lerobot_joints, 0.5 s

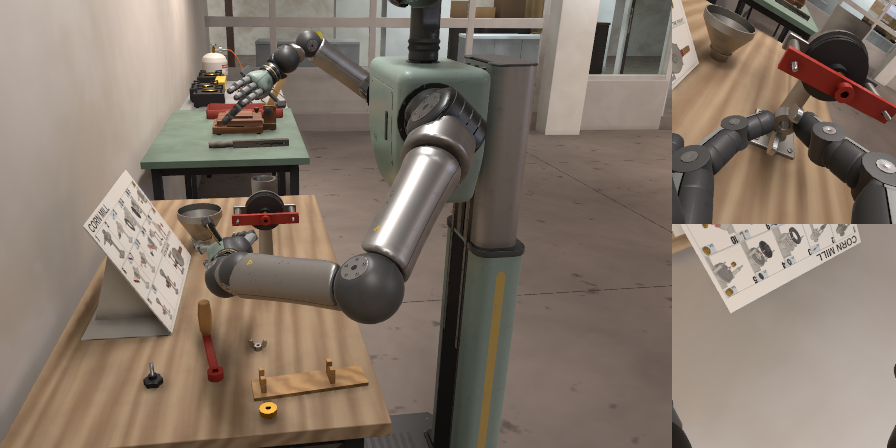R joints 134 112 -100 124 -66 24 28, 460 -406 415, 68 52 -51, -24 82 52, 126, tips 0 -86 138, 23 83 141, 0 84 141, -23 84 141. L joints 44 49 -71 105 -22 33 160, 457 -21 194, -4 -99 -10, -91 -1 41, 11, tips 0 15 144, 23 -79 145, 0 -13 146, -23 -79 144. Torso joints 713. Base. Camera 406 1207 696, -13 -92 -36, -99 14 1
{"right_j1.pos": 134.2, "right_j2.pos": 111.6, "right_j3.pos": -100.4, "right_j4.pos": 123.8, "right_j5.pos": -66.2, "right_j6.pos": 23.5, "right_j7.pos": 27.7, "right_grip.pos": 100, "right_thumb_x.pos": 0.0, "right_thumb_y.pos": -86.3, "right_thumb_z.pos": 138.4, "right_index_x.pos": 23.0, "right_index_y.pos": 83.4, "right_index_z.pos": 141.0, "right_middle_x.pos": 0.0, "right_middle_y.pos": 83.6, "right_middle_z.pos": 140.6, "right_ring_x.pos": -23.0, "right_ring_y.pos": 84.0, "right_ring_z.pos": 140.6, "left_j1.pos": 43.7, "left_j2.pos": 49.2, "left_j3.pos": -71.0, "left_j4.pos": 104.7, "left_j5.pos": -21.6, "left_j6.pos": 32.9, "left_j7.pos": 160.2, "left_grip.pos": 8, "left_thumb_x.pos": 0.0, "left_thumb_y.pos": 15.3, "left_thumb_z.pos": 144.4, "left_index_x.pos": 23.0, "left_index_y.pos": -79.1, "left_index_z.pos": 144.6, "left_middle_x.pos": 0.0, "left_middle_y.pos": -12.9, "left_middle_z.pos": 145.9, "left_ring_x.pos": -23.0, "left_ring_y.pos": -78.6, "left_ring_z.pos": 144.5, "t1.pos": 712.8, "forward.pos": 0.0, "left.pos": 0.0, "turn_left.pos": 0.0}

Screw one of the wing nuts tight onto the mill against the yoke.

{"right_j1.pos": 134.2, "right_j2.pos": 111.6, "right_j3.pos": -100.4, "right_j4.pos": 123.9, "right_j5.pos": -66.2, "right_j6.pos": 23.4, "right_j7.pos": 27.7, "right_grip.pos": 100, "right_thumb_x.pos": 0.0, "right_thumb_y.pos": -86.2, "right_thumb_z.pos": 138.5, "right_index_x.pos": 23.0, "right_index_y.pos": 83.7, "right_index_z.pos": 140.8, "right_middle_x.pos": 0.0, "right_middle_y.pos": 84.2, "right_middle_z.pos": 141.2, "right_ring_x.pos": -23.0, "right_ring_y.pos": 83.7, "right_ring_z.pos": 140.5, "left_j1.pos": 39.6, "left_j2.pos": 42.4, "left_j3.pos": -70.2, "left_j4.pos": 103.2, "left_j5.pos": -17.1, "left_j6.pos": 31.1, "left_j7.pos": 162.4, "left_grip.pos": 0, "left_thumb_x.pos": 0.0, "left_thumb_y.pos": 6.1, "left_thumb_z.pos": 141.6, "left_index_x.pos": 23.0, "left_index_y.pos": -79.5, "left_index_z.pos": 144.5, "left_middle_x.pos": 0.0, "left_middle_y.pos": 0.1, "left_middle_z.pos": 140.4, "left_ring_x.pos": -23.0, "left_ring_y.pos": -78.3, "left_ring_z.pos": 144.6, "t1.pos": 713.1, "forward.pos": 0.0, "left.pos": 0.0, "turn_left.pos": 0.0}
